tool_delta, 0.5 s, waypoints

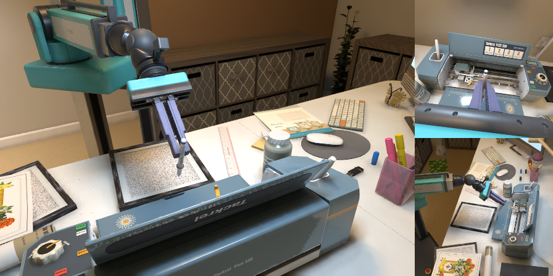R -64 298 494, 33 62 -71, -91 0 -42, 9. Camera 473, -2 49 87, 100 3 0

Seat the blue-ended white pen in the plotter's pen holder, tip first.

R545451523500537500491
